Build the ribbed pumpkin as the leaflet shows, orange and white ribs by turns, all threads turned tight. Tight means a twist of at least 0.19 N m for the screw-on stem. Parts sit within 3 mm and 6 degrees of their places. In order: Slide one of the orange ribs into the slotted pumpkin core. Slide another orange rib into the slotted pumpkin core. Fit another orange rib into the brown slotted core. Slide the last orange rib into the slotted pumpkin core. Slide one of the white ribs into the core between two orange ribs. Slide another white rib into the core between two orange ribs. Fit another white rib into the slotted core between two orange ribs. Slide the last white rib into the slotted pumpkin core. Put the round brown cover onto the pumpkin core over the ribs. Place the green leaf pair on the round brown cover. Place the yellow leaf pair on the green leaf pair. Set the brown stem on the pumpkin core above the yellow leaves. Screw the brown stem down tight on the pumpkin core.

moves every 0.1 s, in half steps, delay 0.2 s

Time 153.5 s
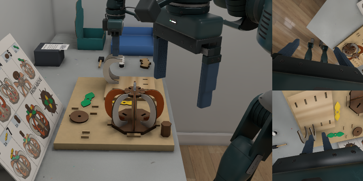C526 R483603529500600500499500400026e547540570 L519561372500600500451500587110e589519345

hold
R500500498
hold
R500512500
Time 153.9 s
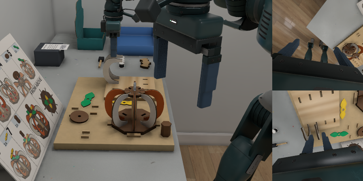C526 R482605532500600500501500400026e547540570 L520561372500600500451500587110e589519345

R500532500502500500500
R500546500
R500546500502500500500
R500532502502500500474
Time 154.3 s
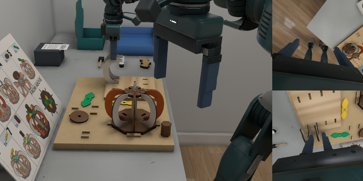C526 R482610532501600500501500400026e547540570 L520561372500600500451500587110e589519345

hold
R500502500
hold
hold
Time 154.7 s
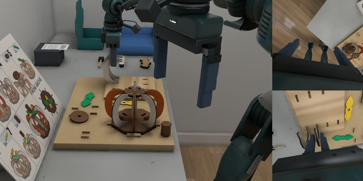C526 R482615533501600501501501400012e545541569 L519561372500600500451500587110e589519345

hold
R500494500
R500486500
R502472498
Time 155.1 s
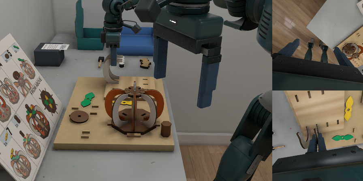C526 R482615533501600501501501400005e545541569 L520561372500600500451500587110e589519345

R503458495500502500500e508504507
R505450474498512500500
R510452444498526500500
R515462413500538498500
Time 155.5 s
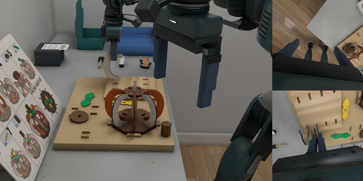C526 R482607531500600501498501400005e546541569 L520561372500600500451500587110e589518345

R518472389500548498500
R522484378500552498500
R523496374500554500500
R523508374498554500500
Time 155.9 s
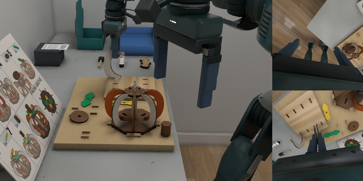C526 R486601509501600501467501406005e537544564 L520562372500600500451500587110e589519345

R524520378498554500500
R523530392498546500500
R521536411500530500500
R518536441500516500500
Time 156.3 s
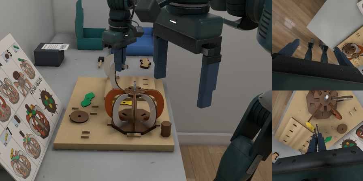C526 R490604484500600500435500424005e523551552 L519562372500600500451500587110e589519345

R510528469
R504518489498502500500
hold
hold
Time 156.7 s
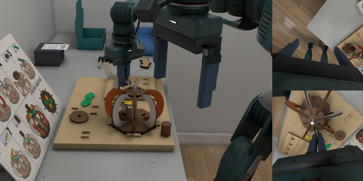C526 R493610476500600500430500429005e519555547 L520561372500600500451500587110e589518345

hold
R500502502
R501504504
R501508504e500494500
R500508502
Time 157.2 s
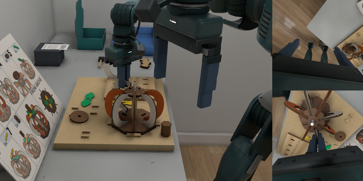C526 R493611476500600500430500429005e519555547 L520561372500600500451500587110e589519345

R498510500
R500514500
R500516500
R500516500
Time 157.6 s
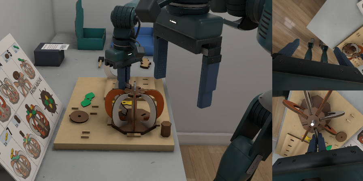C526 R493613476500600500430500429005e519554547 L520562372500600500451500587110e589519345

hold
R500504500
hold
hold
